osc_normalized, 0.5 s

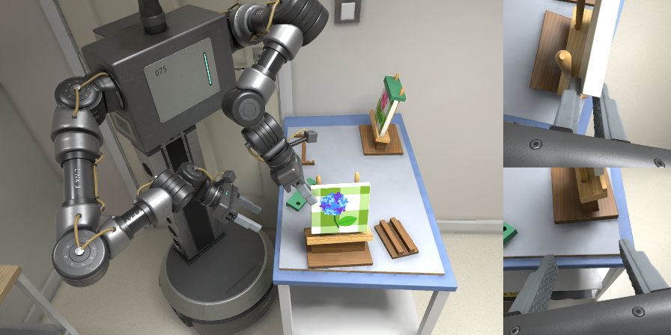R 434 -67 133, 63 46 -62, 70 -68 21, 66. L 547 24 218, 47 22 -85, 70 -69 21, 14. Camera 954 -467 894, -59 46 -66, 69 71 -11

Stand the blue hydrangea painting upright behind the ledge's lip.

[0.000, 0.000, 0.000, 0.000, 0.000, 0.000, -0.19, -0.009, 0.012, -0.024, 0.000, 0.000, 0.000, 0.99]
